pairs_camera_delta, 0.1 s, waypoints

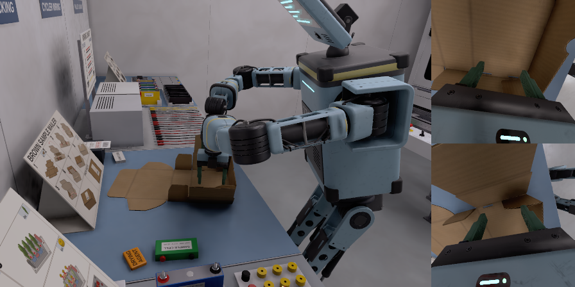R -10 40 1291, -5 91 41, 100 6 -1, 73. L -15 141 1130, -6 92 40, 100 7 -2, 78. Base. Camera 647, 5 -91 -40

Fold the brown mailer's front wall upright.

R: position x=+1 y=+6 z=+3 rotation rx=+0.0 ry=-0.6 rz=+0.3 grip=+1 | L: position x=+6 y=-23 z=-15 rotation rx=+0.0 ry=-0.7 rz=-0.5 grip=-6 | base forward=+0 left=+0 turn_left=+0.0
